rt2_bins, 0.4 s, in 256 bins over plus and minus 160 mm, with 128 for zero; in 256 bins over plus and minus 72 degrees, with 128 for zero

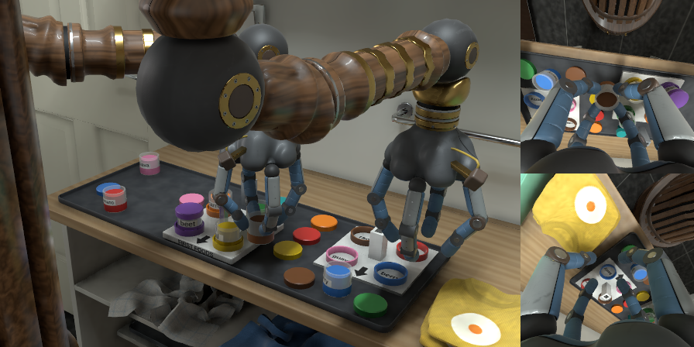R 476 -344 123, 1 1 -100, 0 100 1, 62, tips 0 -41 179, 41 0 179, 0 41 179, -41 0 179. L 454 -78 94, 0 0 -100, -74 67 0, 39, tips 0 28 178, 29 0 178, 0 -30 178, -29 0 178. Base. Camera -342 -539 571, 80 46 -39, 50 -86 1

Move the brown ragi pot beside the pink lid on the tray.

0 128 128 128 128 128 128 174 128 128 128 128 128 128 128 128 128 128 128 128 113 179 159 128 128 128 223 128 128 128 128 128 128 128 128 128 128 128 128 128 128 128
